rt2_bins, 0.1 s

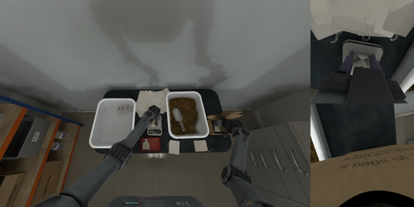R 439 -533 64, 31 1 -95, 1 -100 -1, 16. L 480 4 42, 0 0 -100, -2 -100 0, 50. Base. Head 0 66. Camera 219 0 962, 41 0 -91, 0 -100 0

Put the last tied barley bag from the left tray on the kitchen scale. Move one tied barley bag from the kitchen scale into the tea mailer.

0 128 127 123 128 128 128 229 128 128 128 128 128 128 120 128 128 128 128 128
